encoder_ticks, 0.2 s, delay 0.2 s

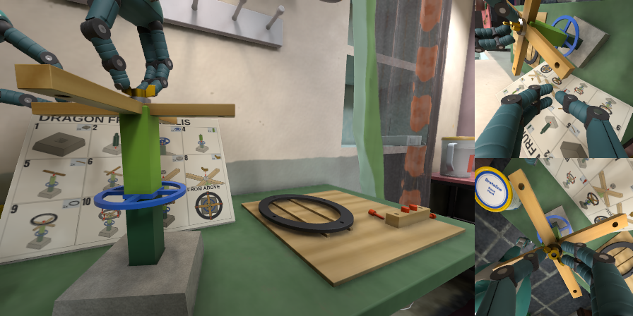R joints 124 55 -82 87 -62 98 -61, 467 -116 310, 0 1 -100, 50 -86 -1, 22, tips 0 -20 146, 12 19 146, -12 19 146. L joints 130 38 -123 57 1 65 102, 578 -22 291, -4 -67 -74, 5 74 -68, 3, tips 0 11 145, 12 -10 146, -12 -9 146. Torso joints 471. Base. Head -40 6. Camera 178 -59 229, 76 -64 -10, -64 -76 0
3456,2679,1115,3039,1339,3160,1357,22,0,-20,146,12,19,146,-12,19,146,3530,2480,646,2695,2062,2793,3211,3,0,11,145,12,-10,146,-12,-9,146,471,0,0,2048,1592,2117

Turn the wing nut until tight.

3507,2694,1033,3046,1380,3115,1915,22,0,-20,145,12,19,147,-12,19,147,3531,2480,646,2695,2062,2793,3212,3,0,11,145,12,-10,146,-12,-10,146,471,0,0,2048,1592,2117
